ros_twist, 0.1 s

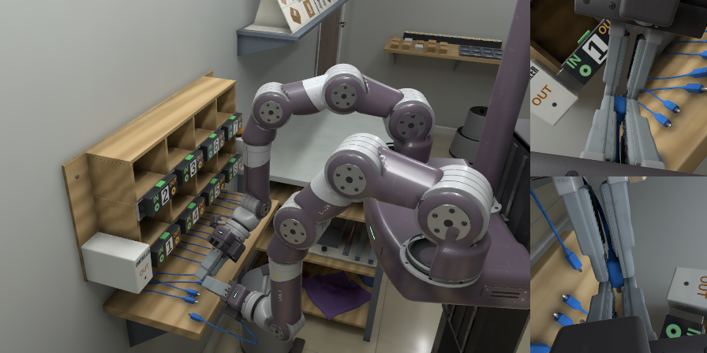R 515 -61 115, 52 63 -58, 38 44 81, 12. L 493 -37 113, 83 -55 -8, -38 -45 -81, 12. Base. Camera 325 837 902, 4 -87 -48, -100 -7 3

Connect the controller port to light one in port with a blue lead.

right_twist: {linear: {x: 0.001, y: 0.003, z: -0.001}, angular: {x: 0.00, y: 0.00, z: 0.00}}
right_gripper: {position: 0.028}
left_twist: {linear: {x: 0.000, y: 0.000, z: 0.000}, angular: {x: 0.00, y: 0.00, z: 0.00}}
left_gripper: {position: 0.000}
cmd_vel: {linear: {x: 0.000, y: 0.000}, angular: {z: 0.00}}
